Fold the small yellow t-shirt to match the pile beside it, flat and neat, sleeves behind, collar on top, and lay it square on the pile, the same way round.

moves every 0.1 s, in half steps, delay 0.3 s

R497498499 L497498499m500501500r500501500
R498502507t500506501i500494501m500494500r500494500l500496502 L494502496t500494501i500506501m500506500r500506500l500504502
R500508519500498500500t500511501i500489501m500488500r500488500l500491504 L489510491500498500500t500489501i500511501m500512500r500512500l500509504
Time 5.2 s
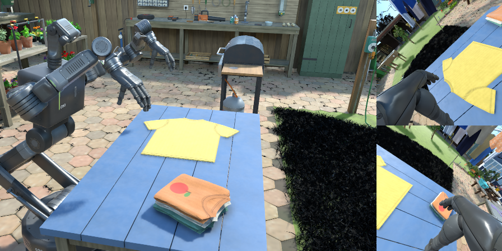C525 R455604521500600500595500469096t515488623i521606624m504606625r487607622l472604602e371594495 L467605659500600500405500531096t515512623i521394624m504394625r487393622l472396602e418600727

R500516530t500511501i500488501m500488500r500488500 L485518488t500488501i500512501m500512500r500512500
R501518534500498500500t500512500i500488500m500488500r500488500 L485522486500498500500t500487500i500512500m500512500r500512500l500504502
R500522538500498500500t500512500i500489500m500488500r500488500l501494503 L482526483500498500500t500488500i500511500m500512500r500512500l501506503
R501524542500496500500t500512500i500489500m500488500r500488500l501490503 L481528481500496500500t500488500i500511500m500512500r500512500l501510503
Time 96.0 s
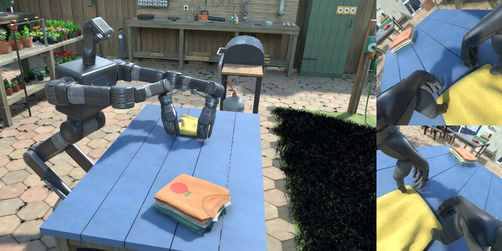C525 R491671610522596516516513402036t515521624i521572625m504572625r488572621l473575609e435611562 L522670601496598518532484593036t515479624i521428625m504428625r488427622l472425609e483623670

R498502501
R498504501 L498502501
R500504500 L498504501
R500504500 L496504499
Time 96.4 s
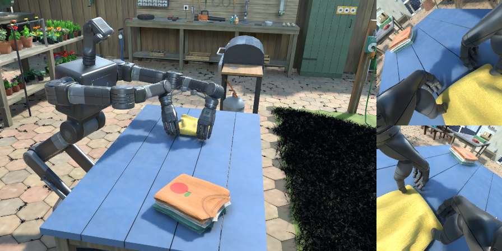C525 R491672611522596516516513402036t515521624i521572625m504572625r488572621l473575609e436612562 L522672602496598518532484593036t515479624i521428625m504428625r488427622l472425609e483624670

L496502499
Rt500501501r500501501 L498502501
Lt500499500
Lm500500501
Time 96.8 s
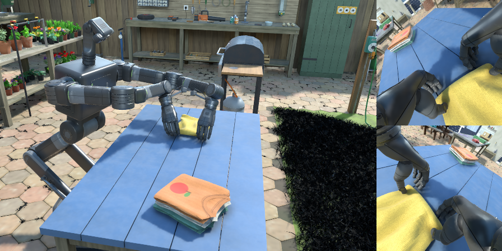C525 R491672611522596516516512402036t515521624i521572625m504572625r488572621l473575609e436612562 L522673602496598518532484593036t515479624i521428625m504428625r488427622l472425609e483625670

Rm500500501
Rr500502501
Lm500499501
R499502503t500507499i500496500m500495500r500496501l500496500 L499502503t500495500i500505500m500505500r500506500l500505500
R497502505r500496500 L500502506
R497502510t500507500m500495500r500495500l500495500 L501502508t500495500i500505500m500505500r500506500l500505500
R497502510t500505500i500496501m500495500r500495500l500495500 L499500509t500495500i500505500m500505500r500506500l500505500
R496500508t500504500m500495500r500496500l500495500 L499500509t500495500i500505500m500505500r500506500l500505500
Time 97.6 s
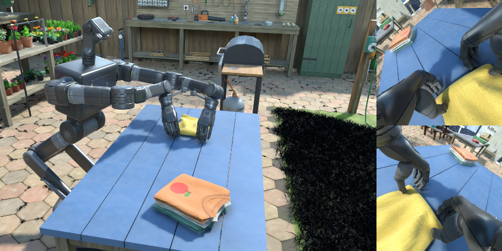C525 R491672611522596515516512402033t515523625i521572625m504571625r488572622l472574609e436612562 L522673602496598518532485593034t515478625i521429625m504429625r488428622l472426609e483625670

R496500508t500504500i500495500m500495500r500496500l500495500 L501500508t500495500i500505500m500505500r500506500l500505500
R496500508t500505500i500493500m500495500r500496500l500494500 L501500508t500495500i500506500m500505500r500506500l500505500
R498500507i500493500m500495500r500496500l500494500 L501502508t500495500i500506500m500505500r500506500l500505500
R498500507t499504500i500493500m500495500r500496500l500494500 L499502509t500495500i500507500m500505500r500506500l500505500
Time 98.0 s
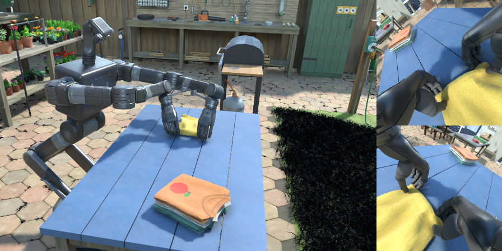C525 R491672612522596516516512402018t515531625i521566626m504563625r488565621l472567609e436612564 L523673603496598518532484593020t515472625i521436626m504437625r488438622l472434609e483625671

R498502507t499505500i500492500m500494500r500496500l500494500 L501502508t500494500i500507500m500506500r500506500l500506500
R498502507t499505500i500492499m500494500r500496500l500494500 L501502508t500493499i500508499m500506499r500506499l501506500
Rt499506499i500490498m500493499r500496500l500494500 Lt499492499i500509498m500507499r500506499l501506500
R497502503t499502499i500490498m500492499r500496500l501494500 Lt499497499i500510498m500507499r500505500l500506500
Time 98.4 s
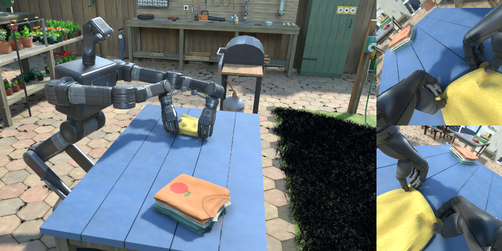C525 R491672614522596516516513402009t516535625i521561626m504559626r488560621l472560609e436612565 L523672604496598518532484593013t515468625i521441626m504441626r488444622l472440609e483625672

Ri500495499m500494499r500496500l501494500 Li500504499m500507499l500505500
Rt501521493i499488495m500494496r500492500 Lm500508499l500504500
Rt503538484i498481491m501490494 L499502503t500485496i499508497m501504497
Rt505548473i497476487m501487492r500495500 Lt502469488i498516493m501507495
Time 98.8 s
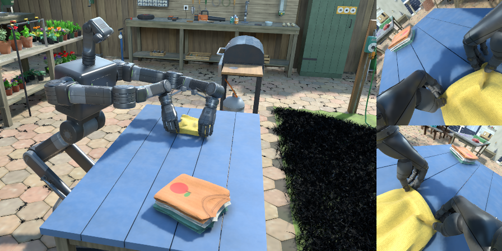C525 R491672614522596516516513402005t516535626i521556627m504555627r488555621l472553610e437612565 L523672605496598518532484593007t516467626i522445627m504446627r488451622l472447609e483625673

Rt506547473 Lt505456479i497524489m501511493
Rt506547473 Lt505455475i497526487m501513493
hold
Ri497472487m504486493 Li497528486
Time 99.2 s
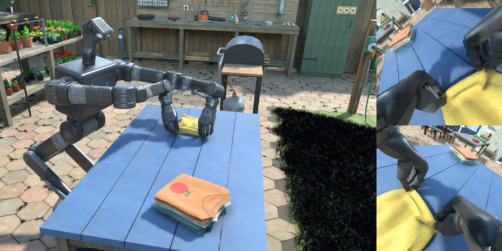C525 R491672614523596516516513402002t515536625i520553626m503553626r488548622l473549610e437612565 L523672605496598518532484593003t516466625i521447626m504448626r488453622l472451609e483625673

Ri497472486
hold
Rt506546474i497471486m505485493 Lm504513493
Rm505485492
Lt506457475
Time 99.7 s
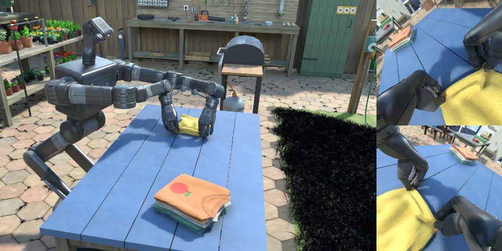C525 R491672615522596516516513402001t515538625i521555627m500554626r488547622l473549610e437612565 L523672605496598518532484593001t516463625i521446627m501448625r488453622l472451609e483625673

Rt504546473m499483491
hold
hold
hold
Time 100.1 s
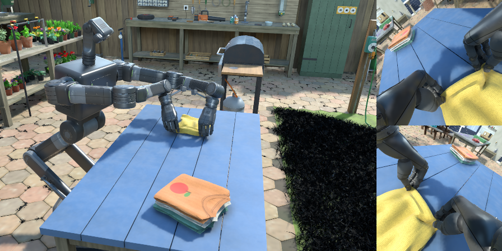C525 R491672615522596516516513402001t517539625i522555627m502555627r488547622l473549610e437612565 L523672605496598518532484593001t516463625i521446627m501449625r488453622l472451609e483625673

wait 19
R497494499 L501494502
R497486497498502501500 L501486504
R496476499 L501476504
R496470501 L499468504498500501500
R494464502500498500500 L497462505
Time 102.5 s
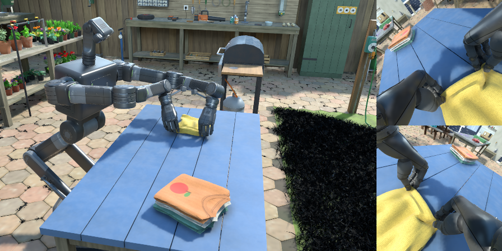C525 R490672615522596516516513402001t517539625i522555627m504555627r488547622l473549610e437612565 L523672605496598518532484593001t516463625i521446627m501449625r488453622l472451609e483625673

R496462501498498501500 L499462504498498501500
R497460503 L499460504
R498460507498500501500 L500460506498500501500
R498458507 L500460506
